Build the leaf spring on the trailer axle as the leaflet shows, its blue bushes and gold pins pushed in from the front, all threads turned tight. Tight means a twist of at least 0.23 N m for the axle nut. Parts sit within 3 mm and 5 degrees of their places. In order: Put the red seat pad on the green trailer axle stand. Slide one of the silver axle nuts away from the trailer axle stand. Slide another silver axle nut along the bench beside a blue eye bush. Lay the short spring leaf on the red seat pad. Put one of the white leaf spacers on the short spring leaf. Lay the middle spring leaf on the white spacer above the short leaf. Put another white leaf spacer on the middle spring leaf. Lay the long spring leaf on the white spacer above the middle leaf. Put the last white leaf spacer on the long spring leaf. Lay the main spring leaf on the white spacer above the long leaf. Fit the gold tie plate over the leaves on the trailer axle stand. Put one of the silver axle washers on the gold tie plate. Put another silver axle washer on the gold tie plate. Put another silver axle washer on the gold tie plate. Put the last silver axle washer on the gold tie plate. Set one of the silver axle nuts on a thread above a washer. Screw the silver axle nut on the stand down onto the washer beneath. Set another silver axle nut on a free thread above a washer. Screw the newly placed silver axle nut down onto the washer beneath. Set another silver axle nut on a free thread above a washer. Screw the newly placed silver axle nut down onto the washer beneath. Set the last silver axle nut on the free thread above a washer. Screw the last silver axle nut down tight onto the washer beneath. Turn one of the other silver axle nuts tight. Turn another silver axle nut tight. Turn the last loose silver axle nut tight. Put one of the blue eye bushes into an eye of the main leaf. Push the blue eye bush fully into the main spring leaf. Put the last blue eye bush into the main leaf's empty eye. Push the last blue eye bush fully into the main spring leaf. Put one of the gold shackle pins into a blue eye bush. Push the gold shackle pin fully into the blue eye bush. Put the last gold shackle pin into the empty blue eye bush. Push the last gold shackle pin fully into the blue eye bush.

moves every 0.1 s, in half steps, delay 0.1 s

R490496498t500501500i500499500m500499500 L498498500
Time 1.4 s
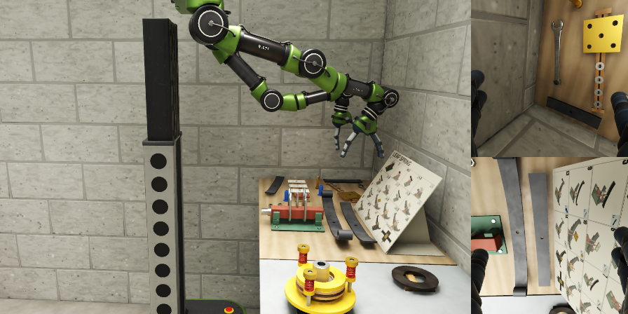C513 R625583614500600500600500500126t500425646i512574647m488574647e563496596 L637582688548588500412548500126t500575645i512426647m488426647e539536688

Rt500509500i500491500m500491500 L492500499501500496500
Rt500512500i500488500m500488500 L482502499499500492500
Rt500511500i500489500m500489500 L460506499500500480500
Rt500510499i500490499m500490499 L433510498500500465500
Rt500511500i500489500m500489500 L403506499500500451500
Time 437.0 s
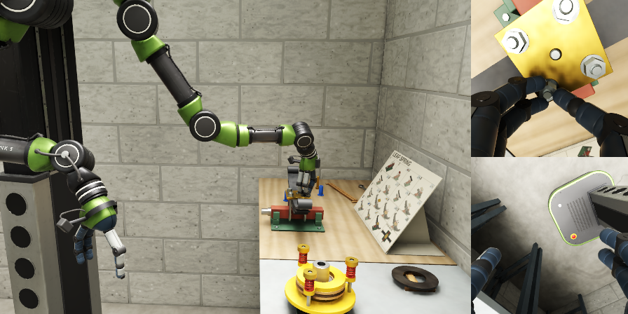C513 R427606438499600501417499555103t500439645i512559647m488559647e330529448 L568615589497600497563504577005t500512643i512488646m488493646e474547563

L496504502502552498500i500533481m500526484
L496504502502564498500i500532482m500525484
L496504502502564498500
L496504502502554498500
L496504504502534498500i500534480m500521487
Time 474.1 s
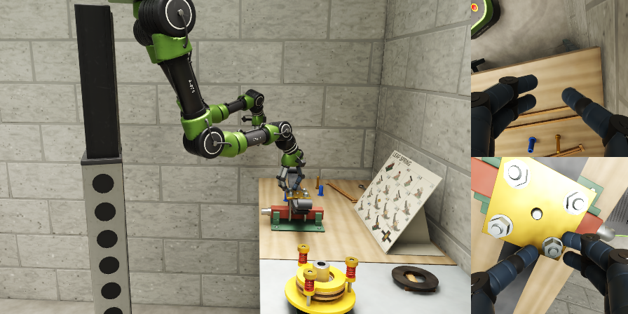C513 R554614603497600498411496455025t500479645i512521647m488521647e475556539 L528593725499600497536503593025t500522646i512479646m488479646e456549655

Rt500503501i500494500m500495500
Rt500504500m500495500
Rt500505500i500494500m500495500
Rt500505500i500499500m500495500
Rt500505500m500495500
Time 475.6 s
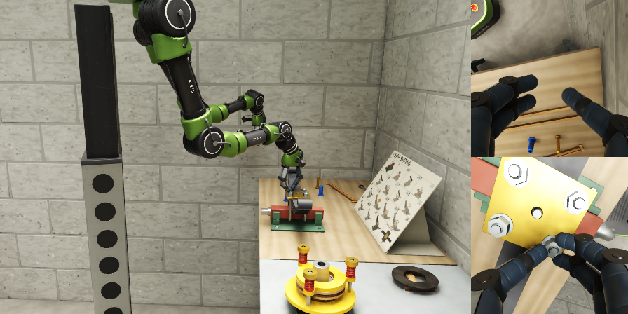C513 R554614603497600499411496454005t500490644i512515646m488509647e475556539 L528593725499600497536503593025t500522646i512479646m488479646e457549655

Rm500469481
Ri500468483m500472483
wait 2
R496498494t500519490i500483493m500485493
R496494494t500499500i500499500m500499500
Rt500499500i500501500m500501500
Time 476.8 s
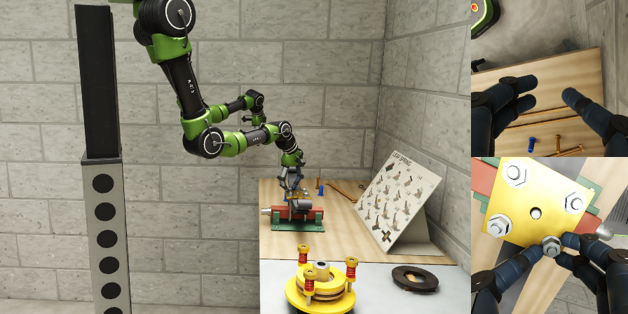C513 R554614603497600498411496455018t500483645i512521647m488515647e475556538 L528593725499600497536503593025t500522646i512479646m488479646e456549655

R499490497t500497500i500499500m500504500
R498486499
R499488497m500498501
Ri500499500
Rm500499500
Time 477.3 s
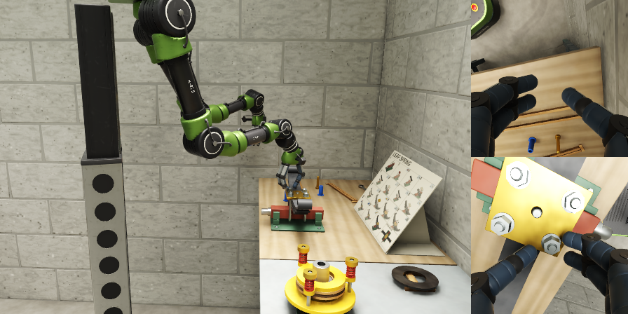C513 R554612603497600498411496455026t500478645i512522647m488522647e475556539 L528593725499600497536503593025t500522646i512479646m488479646e456549655

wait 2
R499502497500498500500
R497506496
R497512496
R497516496
R499514497
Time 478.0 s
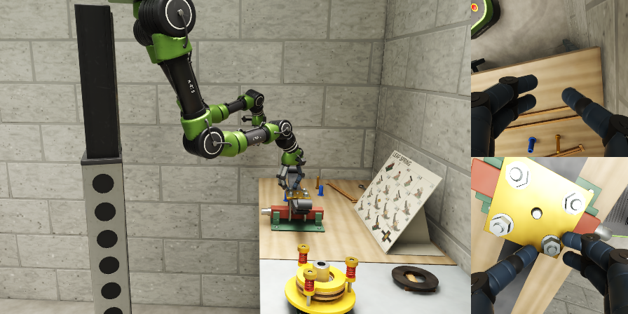C513 R554613603497600498411496454026t500478645i512521647m488521647e475556538 L528593725499600497536503593025t500522646i512479646m488479646e456549655

hold
Rt500499501
Rt500502501i500496500m500496500
Rt500503501i500495500m500495500
Rt500504500i500495500m500495500
Rt500505500i500495500m500495500
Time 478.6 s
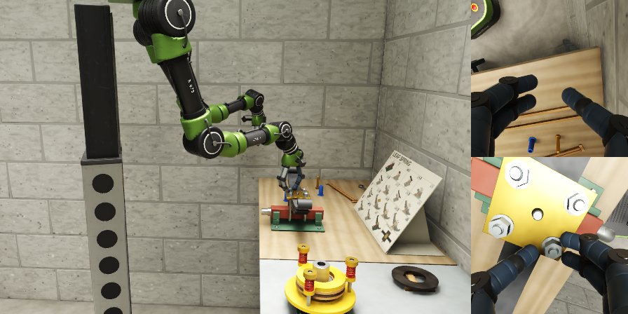C513 R554614603497600499411497454021t500480645i512518647m488518647e475556539 L528593725499600497536503593025t500522646i512479646m488479646e457549655

Rt500505500i500495500m500495500
Rt500504500i500499500m500500499
Rt500504501i500501500m500501500
Rt500504501
Rt500505500
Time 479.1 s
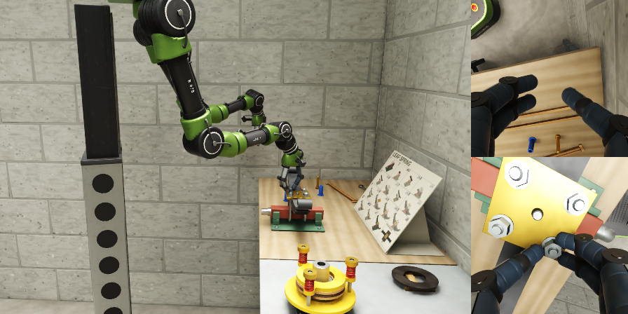C513 R554614603497600499411497454013t500486645i512515647m488516647e475556539 L528593725499600497536503593025t500522646i512479646m488479646e457549655

Rt500506500
Rt500506500
Rt500514493i500487495m500487495
Rt500527483i500475489m500476489
Rt500536472i500468483m500468483
Rm500470484
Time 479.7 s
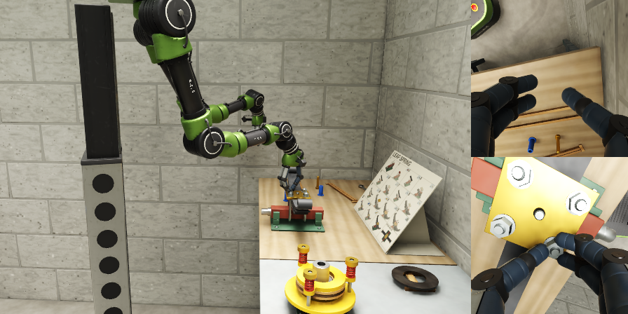C513 R555614603497600499411497454006t500491645i512514646m488515646e475556539 L528593725499600497536503593025t500522646i512479646m488479646e456549655

Rt500535474m500469484
Rm500469483
hold
hold
R494504495501504498500
R494508495501512498500
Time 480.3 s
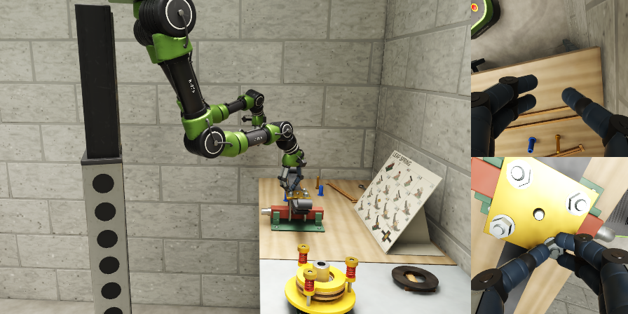C513 R555614603496600498411496454006t500492644i512514646m488514646e475556539 L528593725499600497536503593025t500522646i512479646m488479646e456549655

R495508493501534498500
R495508493501552498500
R494508495501560498500
R494508495501554498500
R493508496501536498500
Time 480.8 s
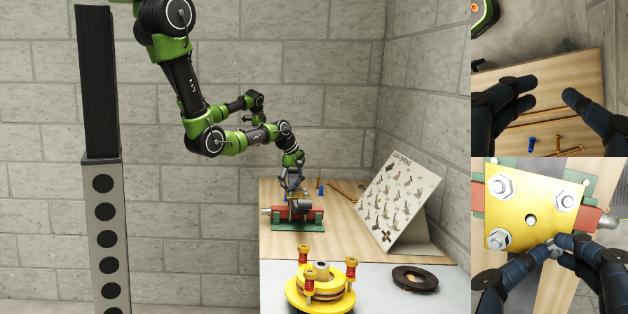C513 R555614603496600499402496480006t500491645i512513646m488515646e476556540 L528593725499600497536503593025t500522646i512479646m488479646e456549655

hold
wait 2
R495508497501502498500
hold
R493508496501510498500
R493508496501522498500
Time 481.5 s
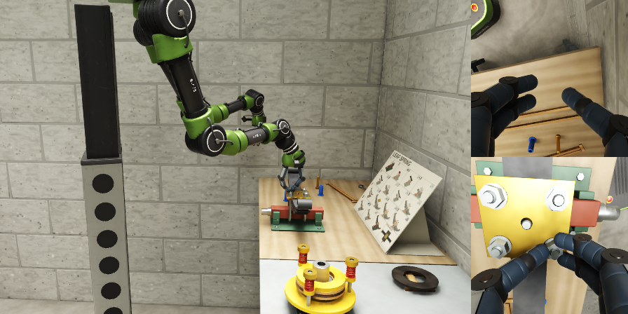C513 R555614602496600500400496491006t500491644i512513646m488515646e476555541 L528593725499600497536503593025t500522646i512479646m488479646e457549655

R493508496501540498500
R493508496501560498500
R492508498501566498500
R492508498499562497500
R492508498499546497500
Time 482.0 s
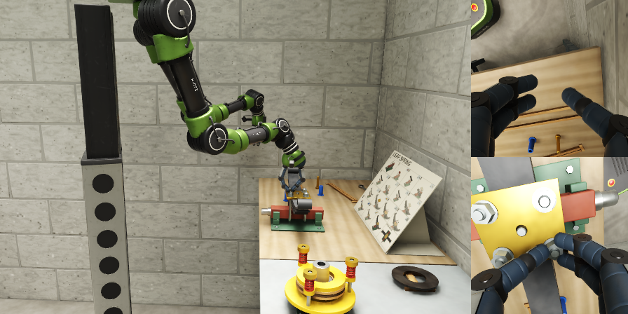C513 R555614602496600501402496520005t500492644i512513646m488514646e478554544 L528593725499600497536503593025t500522646i512479646m488479646e457549655

hold
Rt500534476
hold
hold
R493506501500516500500
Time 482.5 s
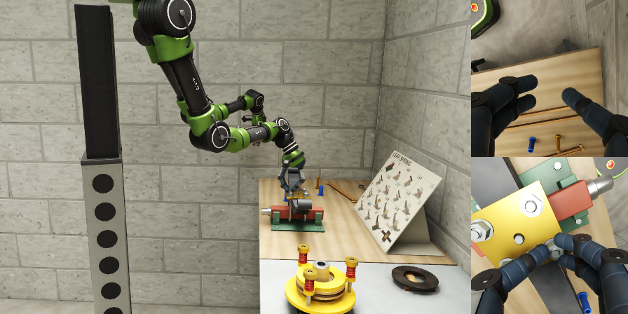C513 R555614602496600502408496539005t500492644i512513646m488515646e479553546 L528593725499600497536503593025t500522646i512479646m488479646e457549655

R491506500500532500500
R491508500500554500500
R491508500501566498500
R491506500499566497500
R490506502499556497500
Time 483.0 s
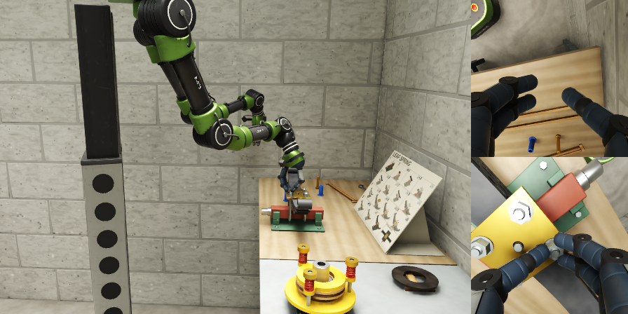C513 R554615601497600503423496564005t500492644i512513646m488515646e482551549 L528593725499600497536503593025t500522646i512479646m488479646e457549655

R492506503498536499500
hold
hold
hold
R494506504500516500500m500468482
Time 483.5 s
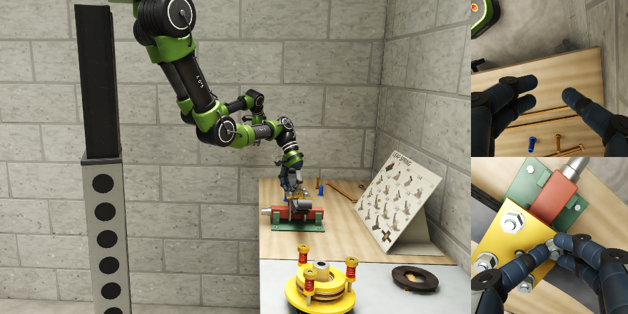C513 R554615601498600503437496578005t500492644i512513646m488515646e484550551 L528593725499600497536503593025t500522646i512479646m488479646e457549655

R494506504500532500500
R492506503500552500500
R492506503501566498500
R494506504499566497500
R494506504498556499500
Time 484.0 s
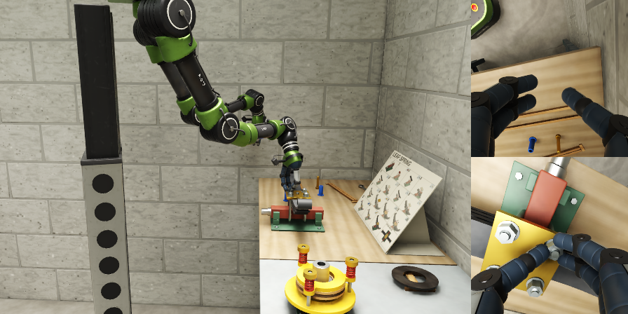C513 R554615601499600504462496592005t500492644i512512646m488515646e487547554 L528593725499600497536503593025t500522646i512479646m488479646e457549655

R496506504498536499500
R496506504
hold
hold
hold
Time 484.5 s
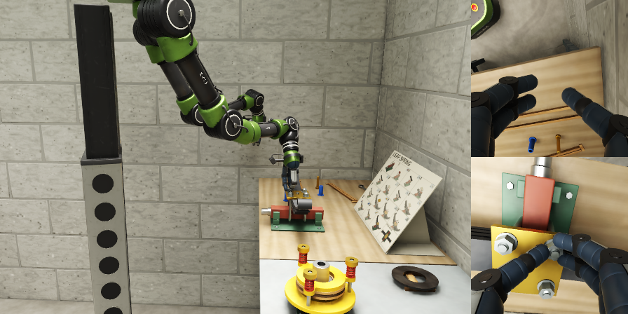C513 R553615601499600504481496598005t500492644i512512646m488515646e490545556 L528593725499600497536503593025t500522646i512479646m488479646e457549655

R496506504500516500500
R496506504500530500500
R496506504500530500500
hold
hold
hold
